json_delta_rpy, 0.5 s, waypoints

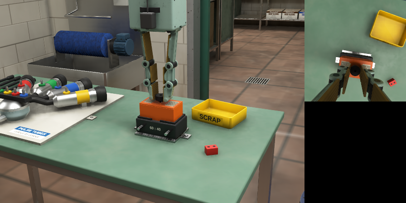R 746 -557 120, 0 0 -100, -1 100 0, 27. Camera 1541 -139 424, -82 -46 -35, -47 88 -4

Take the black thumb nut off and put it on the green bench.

{"arm": {"position": {"x": 0.2, "y": 0.7, "z": 2.1}, "rotation": {"roll": 0.2, "pitch": -0.1, "yaw": 46.7}, "grip": 0.00}}
